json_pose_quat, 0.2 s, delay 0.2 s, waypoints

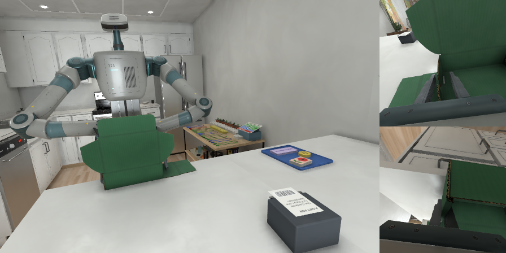R 616 -142 964, 72 -3 -69, 5 100 0, 9. L 606 87 959, 87 -4 -50, -4 -100 0, 45. Base. Camera 1424 -57 1325, -92 33 -22, 35 93 -6
{"right": {"position": [0.616, -0.142, 0.964], "rotation": [0.391, 0.022, 0.920, -0.007], "gripper": 0.009}, "left": {"position": [0.606, 0.087, 0.959], "rotation": [0.010, 0.866, -0.019, 0.500], "gripper": 0.045}, "base": [0.000, 0.000, 0.000]}

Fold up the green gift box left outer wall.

{"right": {"position": [0.616, -0.142, 0.962], "rotation": [0.389, 0.024, 0.921, -0.009], "gripper": 0.001}, "left": {"position": [0.591, 0.093, 1.028], "rotation": [0.013, 0.865, -0.019, 0.502]}}
